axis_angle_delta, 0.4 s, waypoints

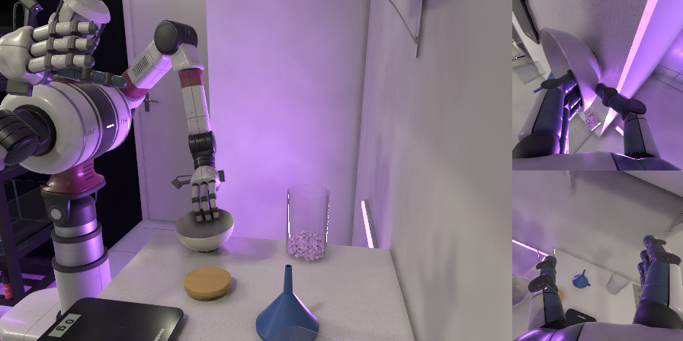R 438 -431 464, 98 20 -9, 22 -89 40, 126, tips 0 -75 145, 23 74 147, 0 74 147, -23 74 147. L 478 -57 53, 26 -65 -71, 1 74 -67, 0, tips 0 4 142, 23 -15 147, 0 -10 147, -23 -16 146. Camera 782 -1002 487, -18 94 -29, 98 18 0

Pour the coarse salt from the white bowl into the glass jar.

right position: 0.0 0.1 0.1; rotation: -0.34 -0.79 0.51 0.1
left position: -0.1 0.0 -0.8; rotation: -0.97 -0.21 0.12 0.3; thumb: 0.0 -2.3 -1.5; index: 0.0 1.8 -0.8; middle: 0.0 1.8 -0.9; ring: 0.0 1.5 -0.6
